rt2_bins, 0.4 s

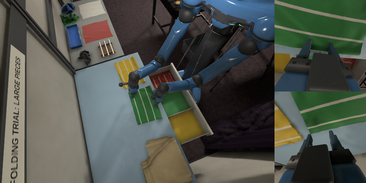R 674 -229 861, 20 -4 -98, 53 85 7, 59. L 587 -59 817, 18 -11 -98, -54 -84 0, 59. Base. Camera 923 110 1826, -28 -30 -91, -67 74 -4

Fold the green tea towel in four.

0 146 172 123 130 151 129 95 128 128 128 128 128 128 95 128 128 128
